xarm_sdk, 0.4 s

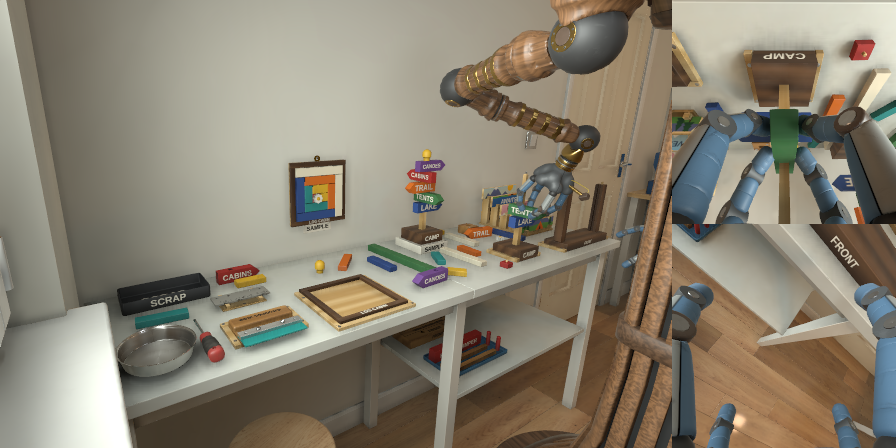R 324 -542 819, 63 9 -77, 12 -99 -1, 195, tips 0 -110 179, 109 0 179, 0 109 179, -109 0 179. L 489 -153 994, 46 10 -88, -74 59 -32, 36, tips 0 29 178, 27 -2 178, 1 -28 176, -29 1 177. Base. Camera -489 990 1309, 89 -37 -26, -39 -92 1
right.set_servo_cartesian([324.0, -542.1, 818.8, -179.1, -39.5, 6.6])
right.set_gripper_position(850)
right.move_thumb(0.0, -109.6, 178.9)
right.move_index(109.4, 0.0, 179.0)
right.move_middle(0.0, 109.4, 179.0)
right.move_ring(-109.4, 0.0, 179.0)
left.set_servo_cartesian([488.5, -153.0, 993.9, -159.9, 20.0, -121.4])
left.set_gripper_position(159)
left.move_thumb(0.0, 28.6, 178.2)
left.move_index(26.8, -1.6, 177.7)
left.move_middle(0.9, -27.5, 176.1)
left.move_ring(-29.0, 0.7, 176.9)
base.move(0.0, 0.0, 0.0)

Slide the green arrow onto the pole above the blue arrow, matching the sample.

right.set_servo_cartesian([324.2, -542.0, 818.8, -179.2, -39.5, 6.6])
left.set_servo_cartesian([488.5, -153.0, 994.0, -159.9, 19.9, -121.4])
left.set_gripper_position(168)
left.move_thumb(0.0, 30.2, 178.1)
left.move_index(28.6, -1.6, 177.8)
left.move_middle(1.1, -29.2, 176.2)
left.move_ring(-30.6, 1.0, 177.0)
base.move(0.0, 0.1, 0.0)
